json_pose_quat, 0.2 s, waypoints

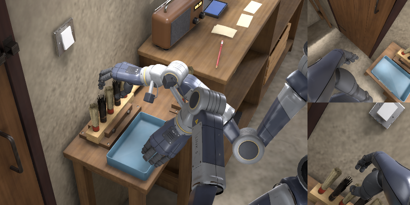R 693 -160 210, 53 -5 -84, 84 -8 54, 43, tips 15 18 124, 24 76 125, 6 76 125, -10 40 66, -21 39 60. L 471 62 287, 15 -56 -81, -61 -70 37, 96, tips 15 12 123, 21 -106 124, 4 -106 125, -13 -107 122, -28 -104 102. Camera 291 884 1264, 17 -69 -71, -97 -24 0
{"right": {"position": [0.693, -0.160, 0.210], "rotation": [0.205, 0.710, 0.646, 0.189], "gripper": 0.043, "thumb": [0.015, 0.018, 0.124], "index": [0.024, 0.076, 0.125], "middle": [0.006, 0.076, 0.125], "ring": [-0.010, 0.040, 0.066], "little": [-0.021, 0.039, 0.060]}, "left": {"position": [0.471, 0.062, 0.287], "rotation": [0.259, 0.906, -0.291, 0.164], "gripper": 0.096, "thumb": [0.015, 0.012, 0.123], "index": [0.021, -0.106, 0.124], "middle": [0.004, -0.106, 0.125], "ring": [-0.013, -0.107, 0.122], "little": [-0.028, -0.104, 0.102]}}

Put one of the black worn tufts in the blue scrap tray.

{"right": {"position": [0.720, -0.164, 0.190], "rotation": [0.042, 0.738, 0.673, 0.037], "thumb": [0.015, 0.019, 0.125]}, "left": {"position": [0.472, 0.062, 0.286]}}
